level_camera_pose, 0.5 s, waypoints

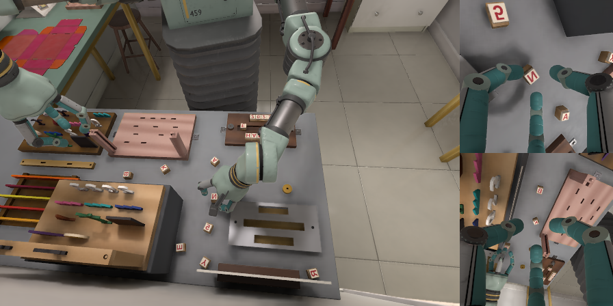R -374 360 270, 0 100 0, 26 0 97, 38, tips 0 -27 146, 24 13 147, -23 13 147. L -83 591 198, -50 87 2, -87 -50 4, 39, tips 0 28 147, 24 -13 147, -24 -14 147. Base. Camera 640, -6 87 49, 100 7 0
R407590317500600500526500597038t500500500i500500500m500500500 L479648300450587502413450504039t500500500i500500500m500500500 B500500500

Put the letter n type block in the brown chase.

L478650300451587502413450504039t500500501
